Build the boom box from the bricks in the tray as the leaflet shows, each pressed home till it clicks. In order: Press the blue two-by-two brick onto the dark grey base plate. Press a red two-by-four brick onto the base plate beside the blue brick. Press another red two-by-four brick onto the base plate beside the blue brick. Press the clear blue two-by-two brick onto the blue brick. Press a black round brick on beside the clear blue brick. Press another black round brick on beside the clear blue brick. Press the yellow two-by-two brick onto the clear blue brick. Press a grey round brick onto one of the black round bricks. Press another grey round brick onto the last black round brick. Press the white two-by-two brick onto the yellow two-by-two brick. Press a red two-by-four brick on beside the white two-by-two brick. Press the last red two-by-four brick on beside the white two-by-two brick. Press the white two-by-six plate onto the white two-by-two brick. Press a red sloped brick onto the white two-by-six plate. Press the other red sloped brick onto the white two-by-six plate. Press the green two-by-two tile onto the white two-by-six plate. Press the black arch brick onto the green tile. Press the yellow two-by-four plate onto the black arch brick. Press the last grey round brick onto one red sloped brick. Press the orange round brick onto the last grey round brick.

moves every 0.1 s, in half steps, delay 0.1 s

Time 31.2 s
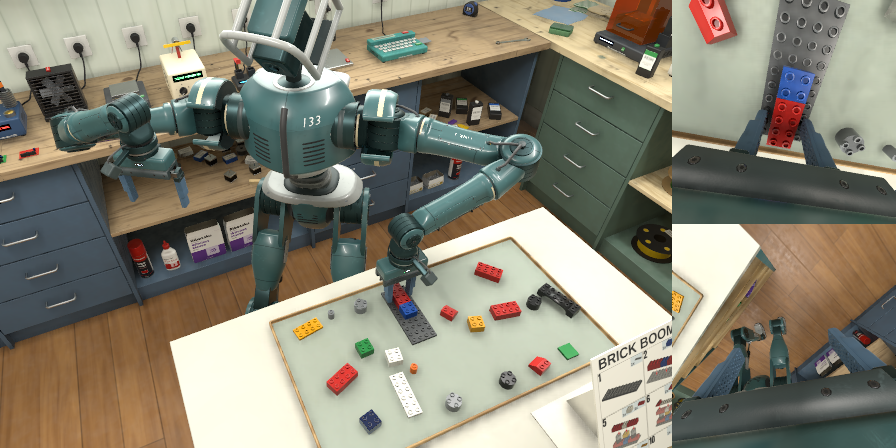C543 R399672454500600499402501518110e344652493 L533737438500600500408500460044e596659472

L500482500
L502462502
L512442504500496500500
L528434509502490500500
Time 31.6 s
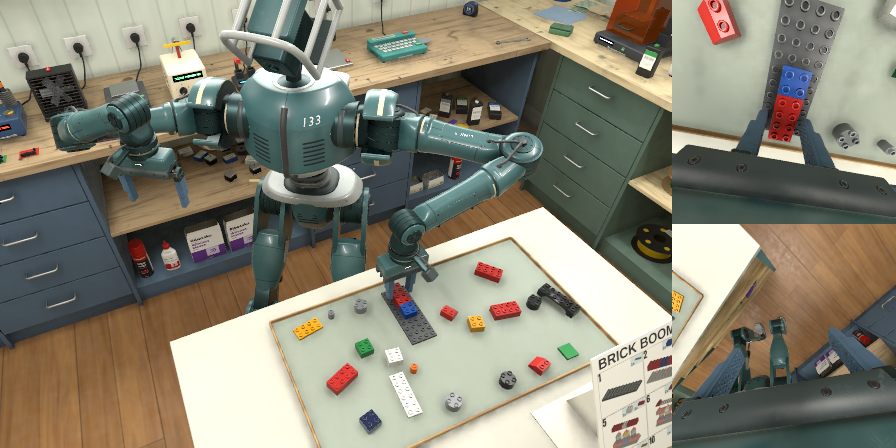C543 R399672454500600499402501518110e344652493 L533731439500600500409500460042e597659476

L561448519500480500500
L593470528500470498504
L607492534500466498500
L609506534500466500500
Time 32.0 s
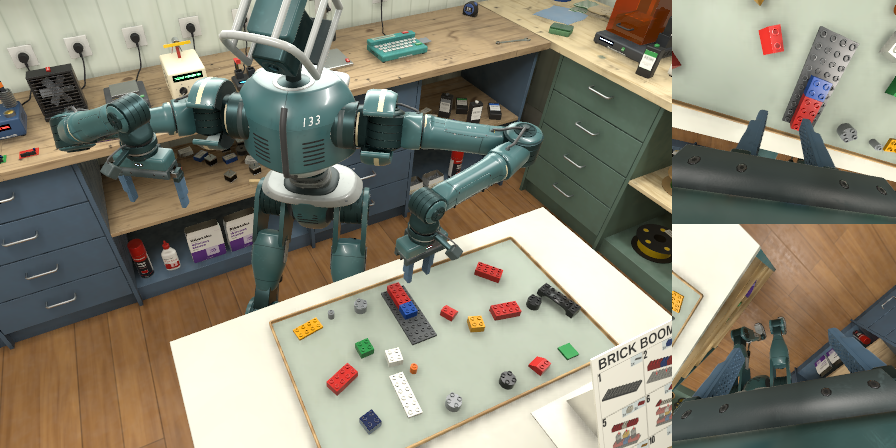C543 R399672454501600499402501518110e344652493 L548721443500600500417500444046e603665499

L611512537502466500500
L613514537502466498500e486534604
L609514532500468498500
L597514530500470498500
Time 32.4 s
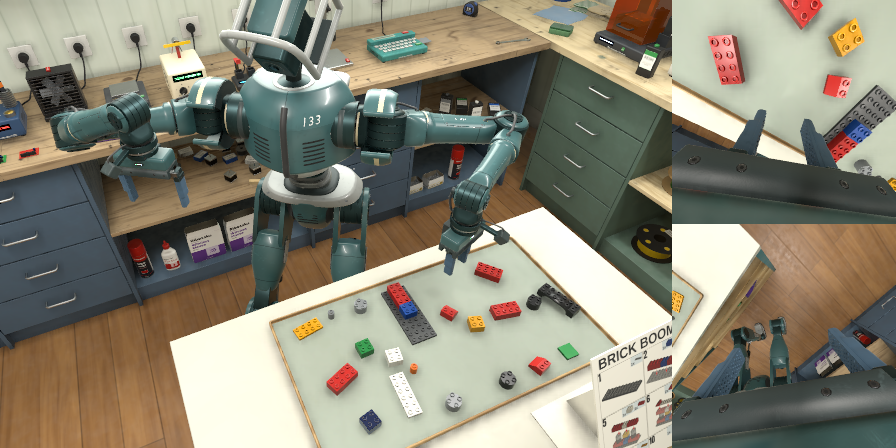C543 R399672454501600499402501518110e344652493 L573724451499600500434500425046e601672523

L585514527500474498500
L567516521500478498500e487512535
L545520514500484498500
L526522507500490500500
